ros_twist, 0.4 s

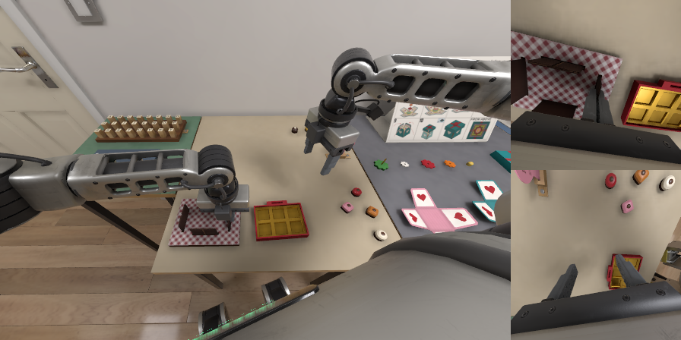R 346 -281 944, 1 0 -100, -100 -1 -1, 70. L 324 -28 830, 0 0 -100, -33 -94 0, 2. Base. Head -20 50. Camera 112 -26 1267, 60 -22 -77, -34 -94 0

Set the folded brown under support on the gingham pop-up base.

right_twist: {linear: {x: 0.000, y: 0.000, z: 0.000}, angular: {x: 0.00, y: 0.00, z: 0.00}}
right_gripper: {position: 0.070}
left_twist: {linear: {x: 0.000, y: 0.000, z: 0.000}, angular: {x: 0.00, y: 0.00, z: 0.00}}
left_gripper: {position: 0.018}
cmd_vel: {linear: {x: 0.000, y: 0.000}, angular: {z: 0.000}}
head: {pan: 0.00, tilt: 0.00}
